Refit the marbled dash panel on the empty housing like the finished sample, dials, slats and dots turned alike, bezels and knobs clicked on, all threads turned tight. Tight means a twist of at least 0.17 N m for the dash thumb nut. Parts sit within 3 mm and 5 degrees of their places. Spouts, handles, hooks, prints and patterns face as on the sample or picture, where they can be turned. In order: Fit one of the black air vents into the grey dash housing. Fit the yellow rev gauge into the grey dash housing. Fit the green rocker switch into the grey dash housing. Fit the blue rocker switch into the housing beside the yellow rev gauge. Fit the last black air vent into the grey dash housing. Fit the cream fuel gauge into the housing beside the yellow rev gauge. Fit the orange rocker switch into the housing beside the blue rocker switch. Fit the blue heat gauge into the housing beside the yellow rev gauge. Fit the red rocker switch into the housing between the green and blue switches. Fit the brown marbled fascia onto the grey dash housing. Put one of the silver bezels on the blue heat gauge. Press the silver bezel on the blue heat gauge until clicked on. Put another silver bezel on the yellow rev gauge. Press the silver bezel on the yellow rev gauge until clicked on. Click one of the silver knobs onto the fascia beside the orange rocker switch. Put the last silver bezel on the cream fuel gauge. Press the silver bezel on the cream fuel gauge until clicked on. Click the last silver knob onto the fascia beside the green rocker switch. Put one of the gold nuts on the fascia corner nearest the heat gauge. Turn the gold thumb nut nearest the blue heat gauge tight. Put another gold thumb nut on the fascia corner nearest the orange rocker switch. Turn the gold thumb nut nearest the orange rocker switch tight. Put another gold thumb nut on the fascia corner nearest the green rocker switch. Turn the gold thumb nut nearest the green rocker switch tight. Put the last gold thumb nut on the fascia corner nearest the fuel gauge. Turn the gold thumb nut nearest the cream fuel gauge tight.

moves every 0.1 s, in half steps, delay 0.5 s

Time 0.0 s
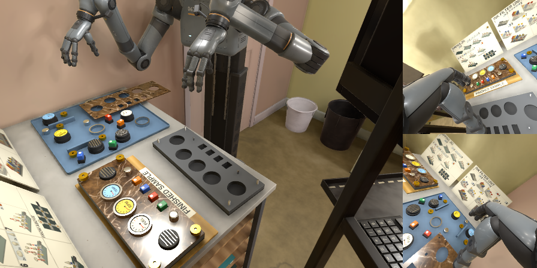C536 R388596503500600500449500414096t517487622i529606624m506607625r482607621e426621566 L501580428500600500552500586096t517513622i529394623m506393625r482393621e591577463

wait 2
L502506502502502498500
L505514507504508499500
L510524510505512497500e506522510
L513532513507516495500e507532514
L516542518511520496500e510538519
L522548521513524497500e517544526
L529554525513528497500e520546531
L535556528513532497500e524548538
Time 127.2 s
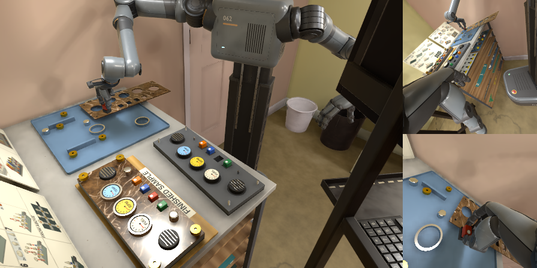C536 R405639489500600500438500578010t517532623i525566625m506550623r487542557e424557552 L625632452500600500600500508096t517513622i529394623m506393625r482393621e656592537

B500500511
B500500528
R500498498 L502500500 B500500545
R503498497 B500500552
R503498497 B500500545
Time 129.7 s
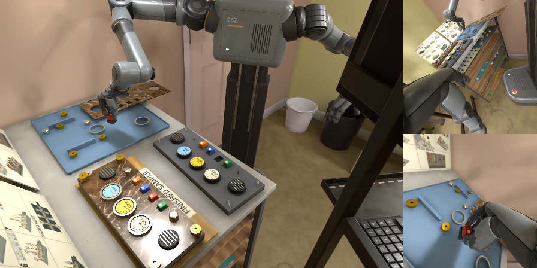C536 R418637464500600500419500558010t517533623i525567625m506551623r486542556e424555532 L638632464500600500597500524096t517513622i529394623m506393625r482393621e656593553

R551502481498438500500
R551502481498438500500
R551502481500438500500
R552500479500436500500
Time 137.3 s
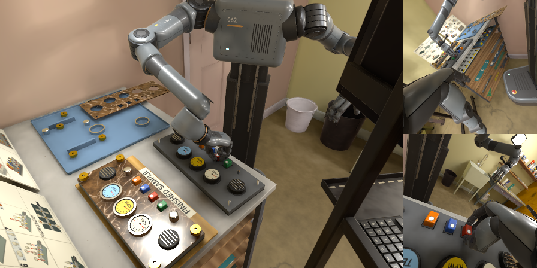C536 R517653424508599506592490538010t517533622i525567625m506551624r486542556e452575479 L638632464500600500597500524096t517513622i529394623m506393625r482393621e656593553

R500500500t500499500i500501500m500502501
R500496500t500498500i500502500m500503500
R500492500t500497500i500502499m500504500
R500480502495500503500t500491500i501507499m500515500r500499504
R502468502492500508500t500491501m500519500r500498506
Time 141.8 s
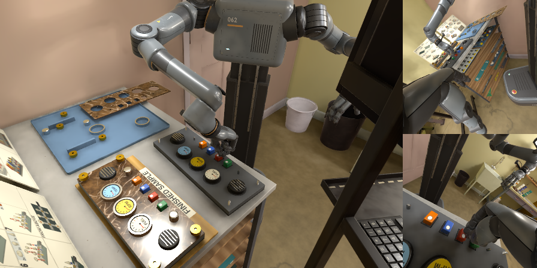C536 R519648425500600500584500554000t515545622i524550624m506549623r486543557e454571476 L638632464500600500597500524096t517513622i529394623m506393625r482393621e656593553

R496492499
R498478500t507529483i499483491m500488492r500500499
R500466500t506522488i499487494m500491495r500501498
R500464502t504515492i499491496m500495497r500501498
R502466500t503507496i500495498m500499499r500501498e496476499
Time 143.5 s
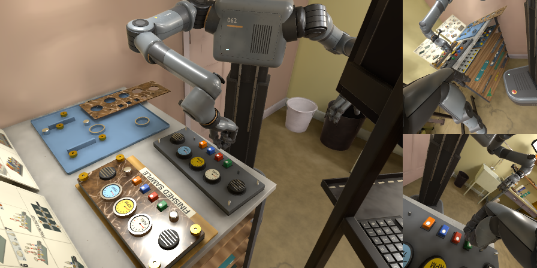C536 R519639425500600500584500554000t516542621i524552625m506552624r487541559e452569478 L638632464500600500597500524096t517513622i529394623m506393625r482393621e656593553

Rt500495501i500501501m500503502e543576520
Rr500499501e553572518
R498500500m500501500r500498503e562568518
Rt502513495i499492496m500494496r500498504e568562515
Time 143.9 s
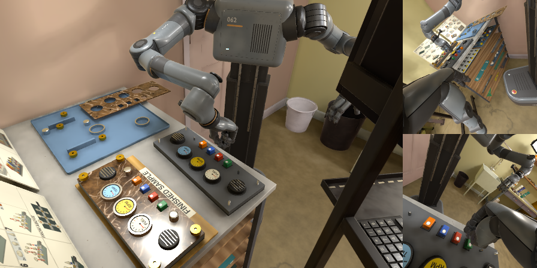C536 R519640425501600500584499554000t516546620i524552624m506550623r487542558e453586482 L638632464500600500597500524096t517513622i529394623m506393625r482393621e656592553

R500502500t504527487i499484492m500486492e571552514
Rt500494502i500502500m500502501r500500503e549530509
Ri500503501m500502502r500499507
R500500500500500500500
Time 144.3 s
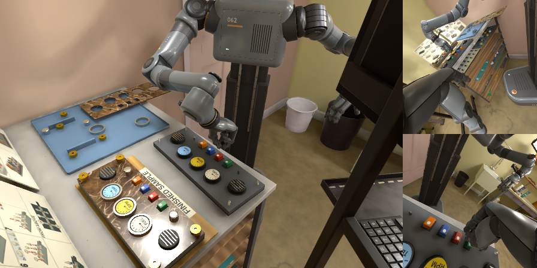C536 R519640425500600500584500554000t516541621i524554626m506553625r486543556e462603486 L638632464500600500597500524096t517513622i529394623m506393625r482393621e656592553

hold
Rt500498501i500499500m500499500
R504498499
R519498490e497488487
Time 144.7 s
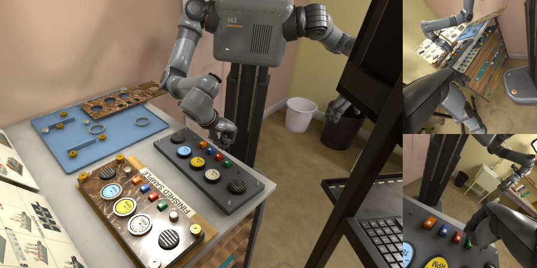C536 R519640425500600500584500554000t516545620i524552625m506551624r487541560e476614489 L638632464500600500597500524096t517513622i529394623m506393625r482393621e656593553

R535500481t500501501i500499500e495474474
R547500472e500462463
R557500466t501503500i500499499e506454456
R561500464t501504500i500499499m500499500e510452455
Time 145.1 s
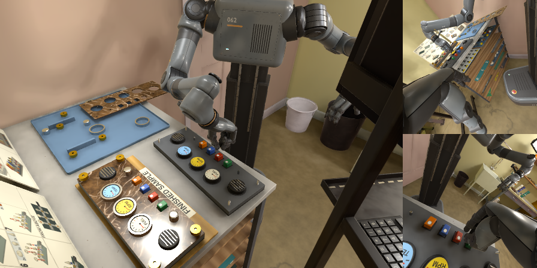C536 R519640425500600500584500554001t516536622i524554626m506553625r487540566e476614489 L638632464500600500597500524096t517513622i529394623m506393625r482393621e656593553

R556498467t500504500e513452458
R546498475t500504501i500499500e514458466
R535500481t501508497i500494498m500495497e512466474
R523500487t503523489i499486494m500489493r500500497e510476484
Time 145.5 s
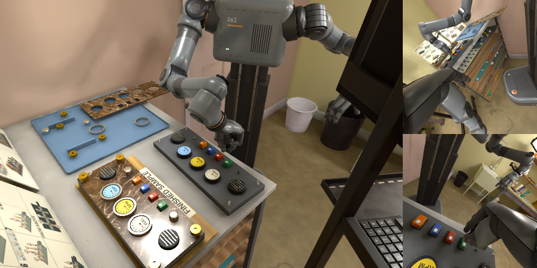C536 R525640421500600500584500554000t516536623i524553626m506552625r487540566e476609484 L638632464500600500597500524096t517513622i529394623m506393625r482393621e656592553

R512498492t502516494i499491497m500493496e504486491
R505500497t502515494i499491497m500494497r500500497
Rt501506498i500496499m500498500r500500497
Rt501500499i500499499m500501500r500500497
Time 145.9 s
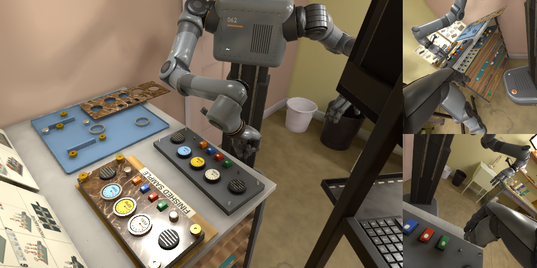C536 R537640414500600500584500554000t516540624i524553625m506551625r487540566e478599475 L638632464500600500597500524096t517513622i529394623m506393625r482393621e656593553

Rm500501500r500500497
Rr500501498 B500500499
Rt500502499 B500500491
Rm500499500r500501501 B500500475
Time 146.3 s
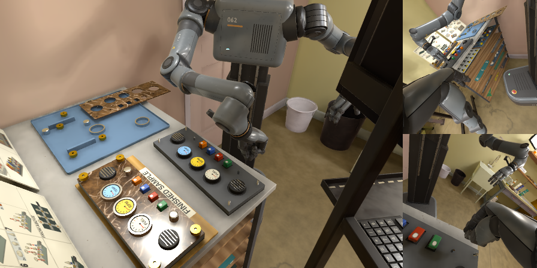C536 R540640412500600500584500554000t516543623i524552625m506549624r487540564e480595473 L638632464500600500597500524096t517513622i529394623m506393625r482393621e656593553

L498500500 B500500456
R496500501 B500500446
L494498499 B500500449
B500500463
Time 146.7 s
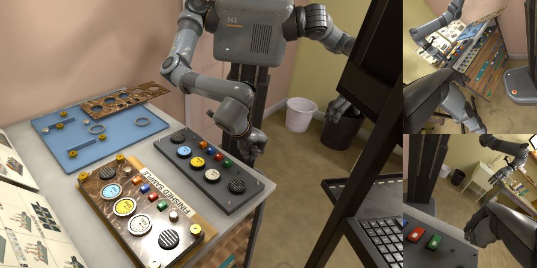C536 R540640412500600500584500554000t516541623i524552625m506550624r487540560e480595473 L638632464500600500597500524096t517513622i529394623m506393625r482393621e656593553

L502500500 B500500484
R506498499i500498500 L508502502
Rt501503500
L502500500
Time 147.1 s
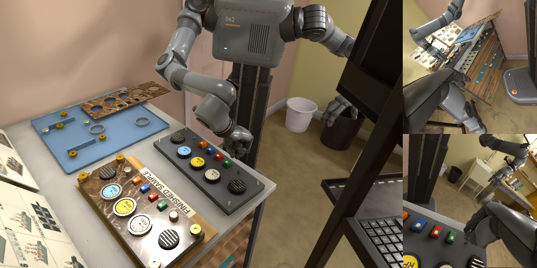C536 R527640414500600500590500544000t516541622i524552624m506550624r487541561e473595481 L629632455500600500599500513096t517513622i529394623m506393625r482393621e656593542

Ri500498499
hold
hold
hold
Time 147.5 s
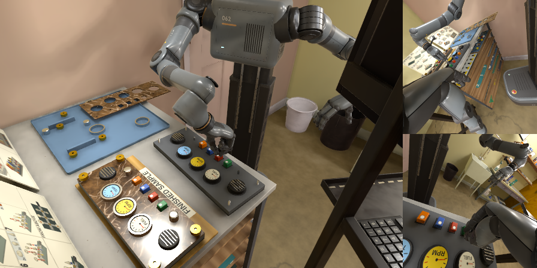C536 R517640417500600500593500538000t516541622i524552625m506550624r487541561e469595487 L623632450500600500600500506096t517513622i529394623m506393625r482393621e656593535

R493500505500504500500
R481500512500508500500t500492502i501509503m500510503r500499501
R467500519500512500500t499468503i503529504m500533504r500499504
R455500527500518500500t500452500i504543501m500550501r500499505
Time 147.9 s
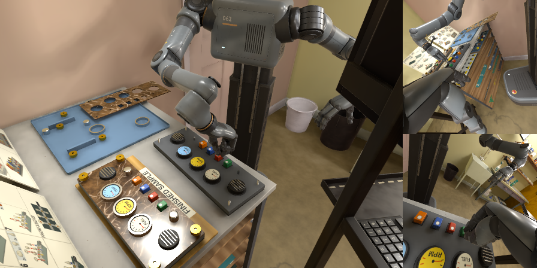C536 R518640416500600500592500538000t517541623i524552625m506550624r487541561e469595487 L623632451500600500600500507096t517513622i529394623m506393625r482393621e656593536

R443502534500524500500t501458497i504540496m500539498r500500504
R431502542500528500500m500524496
R417502549500534500500r500500501
R408502555500538500500t500497499i501507498
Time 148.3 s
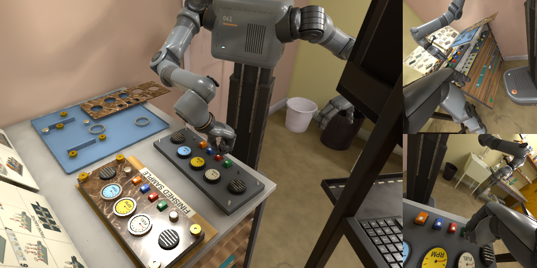C536 R517640417500600500593500536000t517540623i524554626m506552625r487541561e467596489 L624632451500600500600500507096t517513622i529394623m506393625r482393621e656593536

R401502560500540500500
R398502561502542500500
R398502563502542500500
R396502563500544500500 L502500500
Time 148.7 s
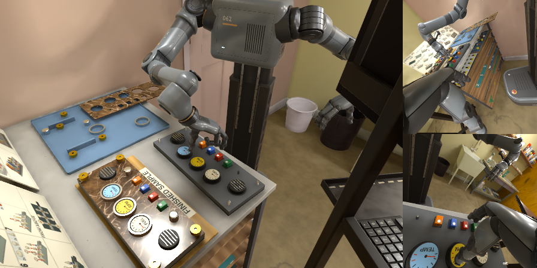C536 R505640425500600500598500519090t517493623i528597626m506600626r487540566e456601500 L623632451500600500600500507096t517513622i529394623m506393625r482393621e656593536

R396502563500544500500
R396502563502542498500
R398504563502542500500
R401504560502542500500
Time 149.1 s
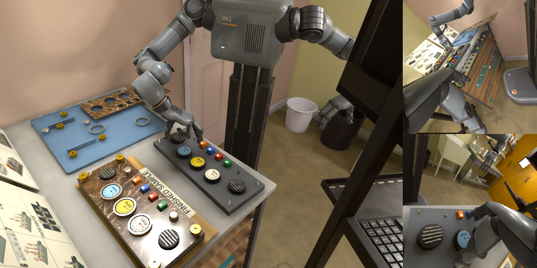C536 R484640437500600499599500489096t517490622i529603624m506604625r487540566e444605522 L623632451500600500600500506096t517513622i529394623m506393625r482393621e656593535

R408502555500538500500
R417500549500534500500
R434502541502528502500
R446502533502522502500
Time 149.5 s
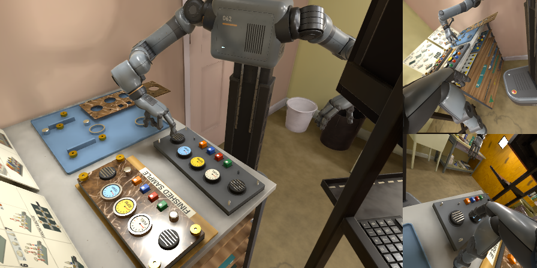C536 R462641451500600500591500458096t517490622i529604624m506604625r487540566e438604546 L623632451500600500600500507096t517513622i529394623m506393625r482393621e656593536

R462502524500516500500
R474500515500512500500
R486500507
hold
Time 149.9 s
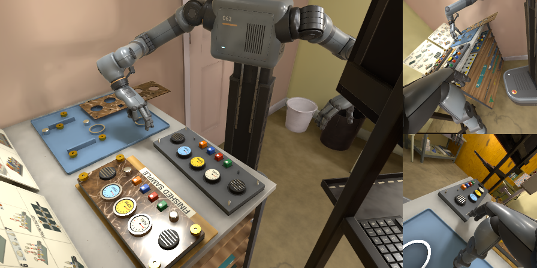C536 R442641463500600499575499434096t517490622i529604624m506604625r487540566e437600564 L623632451500600500600500507096t517513622i529394623m506393625r482393621e656593536

hold
R500500500
L498500500
hold
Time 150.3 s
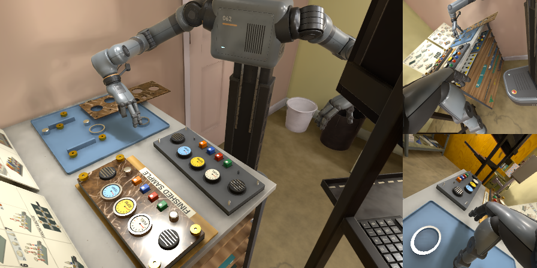C536 R433641468500600500565500424096t517490622i529604624m506604625r487540566e438599570 L623632451500600500600500507096t517513622i529394623m506393625r482393621e656593536

R502500500 L500500500
R502500498
hold
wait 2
Re505510497
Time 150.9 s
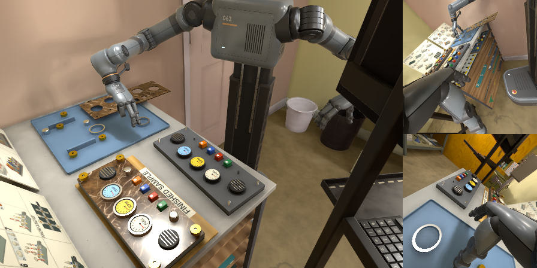C536 R432641469500600500565500424096t517490622i529604624m506604625r487540566e438598570 L623632451500600500600500507096t517513622i529394623m506393625r482393621e656593536

Re521538490
Re535560481
Re543566475
Re544562469
R500502500e547558463
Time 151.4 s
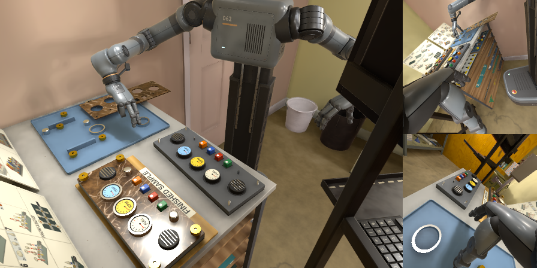C536 R432641469500600500565500424096t517490622i529604624m506604625r487540566e438598570 L623632451500600500600500507096t517513622i529394623m506393625r482393621e656593536

Re548554459
R500500500e549548456
R500500502e549544454
R500500502502500500500e537530463
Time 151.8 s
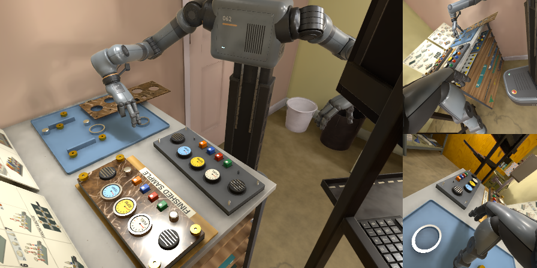C536 R433641469500600499565500424096t517490622i529604624m506604625r487540566e445609567 L623632451500600500600500507096t517513622i529394623m506393625r482393621e656593536

hold
R500500500
hold
hold
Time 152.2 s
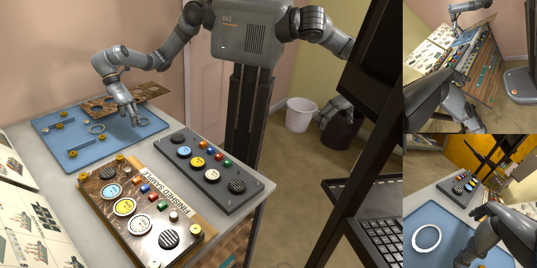C536 R433641469500600499565500424096t517490622i529604624m506604625r487540566e455621558 L623632451500600500600500507096t517513622i529394623m506393625r482393621e656593536

R497500516e493494523
R495500534e488486544
R489500559e498488557
R483498576e501484570
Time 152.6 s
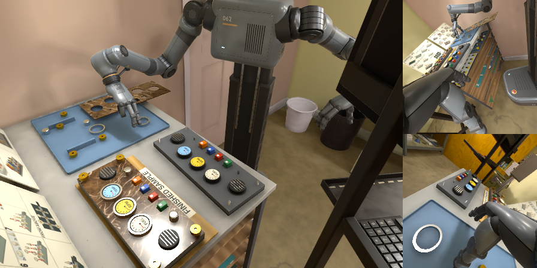C536 R433641469500600500565500424096t517490622i529604624m506604625r487540566e460625553 L623632451500600500600500507096t517513622i529394623m506393625r482393621e656593536

R479500594e504478585
R479500606e513476589
R477500612e516466594
R477500612e520466584
